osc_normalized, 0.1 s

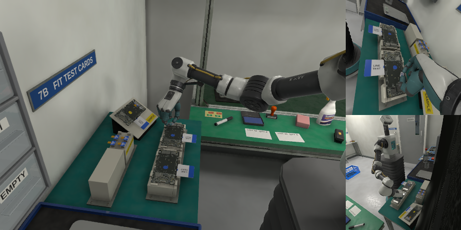R 450 -474 75, -11 8 -99, 52 85 1, 2, tips 17 34 106, 18 58 108, 7 43 68, -10 41 61, -21 40 56. Base. Camera 342 309 594, 11 -85 -51, -99 -16 4

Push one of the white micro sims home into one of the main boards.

[-0.023, -0.013, -0.045, -0.001, -0.005, 0.022, 1.00, 0.000, 0.000, 0.000, 0.000, 0.000, 0.000, 0.000, 0.000, 0.000, 0.000, 0.000, 0.000, 0.000, 0.000, 0.000, 0.000, 0.000, 0.000]
